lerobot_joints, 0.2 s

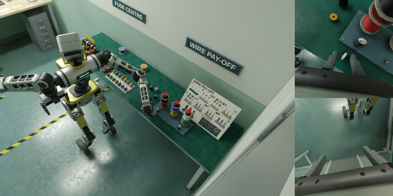R joints -4 128 40 111 -42 102 -138, 296 -274 437, 0 0 -100, 0 100 0, 110. L joints 63 31 -74 69 -127 106 145, 497 300 39, -17 44 -88, 93 35 0, 40. Torso joints 427. Base. Camera 1084 -409 1315, -43 48 -77, 71 71 4
{"right_j1.pos": -4.2, "right_j2.pos": 127.8, "right_j3.pos": 40.3, "right_j4.pos": 110.9, "right_j5.pos": -41.6, "right_j6.pos": 101.8, "right_j7.pos": -138.1, "right_grip.pos": 100, "left_j1.pos": 63.2, "left_j2.pos": 31.1, "left_j3.pos": -74.2, "left_j4.pos": 68.6, "left_j5.pos": -127.3, "left_j6.pos": 106.1, "left_j7.pos": 145.2, "left_grip.pos": 36, "t1.pos": 427.1, "forward.pos": 0.0, "left.pos": 0.0, "turn_left.pos": 0.0}

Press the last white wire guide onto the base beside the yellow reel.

{"right_j1.pos": -4.2, "right_j2.pos": 127.8, "right_j3.pos": 40.3, "right_j4.pos": 110.9, "right_j5.pos": -41.6, "right_j6.pos": 101.8, "right_j7.pos": -138.1, "right_grip.pos": 100, "left_j1.pos": 62.0, "left_j2.pos": 30.3, "left_j3.pos": -74.8, "left_j4.pos": 66.7, "left_j5.pos": -128.1, "left_j6.pos": 104.0, "left_j7.pos": 145.0, "left_grip.pos": 36, "t1.pos": 427.1, "forward.pos": 0.0, "left.pos": 0.0, "turn_left.pos": 0.0}
